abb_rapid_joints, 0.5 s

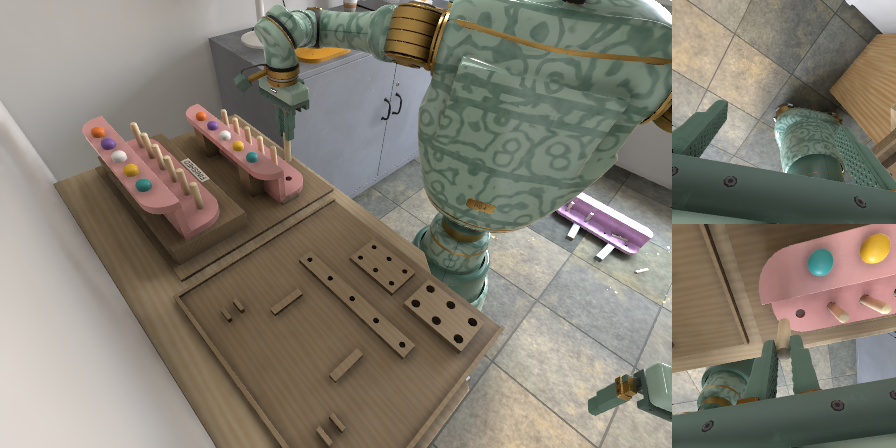R joints 122 121 -104 139 137 -133 90, 208 -456 190, 1 1 -100, -36 -93 -1, 14. L joints 75 49 -74 95 114 -112 80, 497 278 112, 0 0 -100, 0 -100 0, 110. Torso joints 369. Base. Camera 797 -83 638, -63 -25 -74, -42 91 5
T_ROB_R: MoveAbsJ [122.4,121.3,-104.5,139.5,136.8,-133.1,89.9], vmax, fine, tool0;
T_ROB_R: g_MoveTo 14.4;
T_ROB_L: MoveAbsJ [75.5,48.7,-74.1,94.7,113.5,-111.8,80.4], vmax, fine, tool0;
T_ROB_L: g_MoveTo 110.0;
Set_torso [368.7];
Set_base [0.0,0.0,0.0];

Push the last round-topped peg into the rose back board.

T_ROB_R: MoveAbsJ [128.9,134.0,-119.6,137.9,118.4,-129.9,75.8], vmax, fine, tool0;
T_ROB_R: g_MoveTo 0.3;
T_ROB_L: MoveAbsJ [75.5,48.8,-74.1,94.8,113.5,-111.8,80.5], vmax, fine, tool0;
